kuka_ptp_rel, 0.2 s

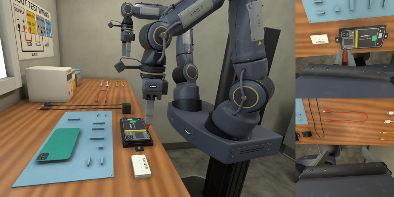R joints -5 -1 -13 91 -20 88 -8, 362 -361 1069, 0 0 -100, 0 -100 0, 110. L joints -62 32 -63 112 11 54 161, 395 164 902, 0 0 -100, -27 -96 0, 13. Torso joints 437. Camera 550 571 1085, -33 -90 -27, -94 32 7

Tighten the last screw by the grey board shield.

L: PTP_REL {A1 -0.19, A2 0.20, A3 -0.32, A4 0.00, A5 0.31, A6 0.04, A7 -0.28}
L: GRIP(0.4)
